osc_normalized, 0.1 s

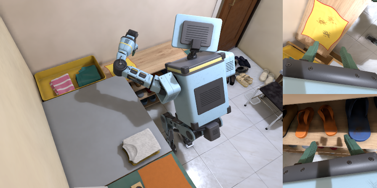R 530 -81 72, 74 18 -65, 25 -97 2, 75. L 592 267 487, 18 0 -98, -92 -35 -17, 59. Base. Camera -656 870 1754, 52 -31 -80, -47 -88 4

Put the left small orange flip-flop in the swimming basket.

[0.053, 0.009, -0.033, 0.003, -0.014, -0.006, -0.36, 0.000, 0.000, 0.000, 0.000, 0.000, 0.000, -0.08, 0.000, 0.000, 0.000]
